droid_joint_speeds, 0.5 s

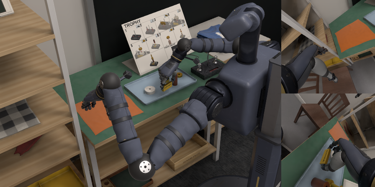R joints 63 36 -65 108 77 -66 -27, 492 -32 839, 20 0 -98, 3 100 0, 39, tips 15 9 125, 15 83 126, 6 44 64, -10 41 57, -22 41 52. L joints 5 70 36 119 76 -100 17, 407 455 1008, 0 0 -100, -100 0 0, 96, tips 15 12 123, 21 -106 124, 4 -106 125, -13 -107 122, -28 -104 102. Torso joints 579. Base. Camera -546 1112 1918, 59 -55 -59, -71 -70 -6

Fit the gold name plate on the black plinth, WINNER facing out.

[-0.18, 0.70, 0.24, 0.31, 0.34, 0.05, -0.27, 0.75, 0.000, 0.000, 0.000, 0.000, 0.000, 0.000, 0.000, 0.002, 0.000, -0.002, 0.001, -0.001, 0.000, 0.000, 0.000, 0.00, 0.00, 0.00, 0.00, 0.00, 0.00, -0.01, 0.00, 0.000, 0.000, 0.000, 0.000, 0.000, 0.000, 0.000, 0.000, 0.000, 0.000, 0.000, 0.000, 0.000, 0.000, 0.000, 0.000, 0.000, 0.000, 0.000]
